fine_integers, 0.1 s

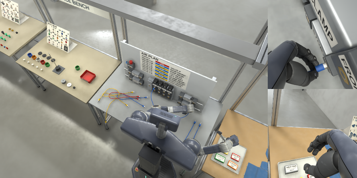R 408 -454 1101, 32 8 -94, 77 -60 21, 27, tips 15 26 125, 23 68 125, 6 68 125, -10 40 66, -21 39 60. L 579 -61 914, 39 -46 -80, 0 -87 50, 4, tips 13 -37 124, 24 -58 125, 9 -54 125, -10 -42 56, -22 -42 51. Base. Camera -425 -165 2748, 43 33 -84, 54 -84 -6
40824,-45399,110076,26958,13690,5025,2717,1499,2577,12460,2338,6773,12524,649,6816,12526,-981,3996,6593,-2141,3868,5969,57900,-6091,91419,25741,1423,5147,403,1264,-3694,12419,2418,-5781,12531,924,-5414,12540,-1032,-4182,5597,-2193,-4197,5098,0,0,0

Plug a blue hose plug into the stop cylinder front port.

40871,-45402,110054,26956,13689,5022,2704,1486,2522,12455,2356,6819,12556,653,6831,12530,-985,3991,6585,-2119,3865,5975,57593,-6147,91495,25728,1373,5213,0,1928,-6925,10909,2075,-4299,11948,459,-3880,11685,-1054,-4206,5581,-2151,-4196,5084,42,-1,0
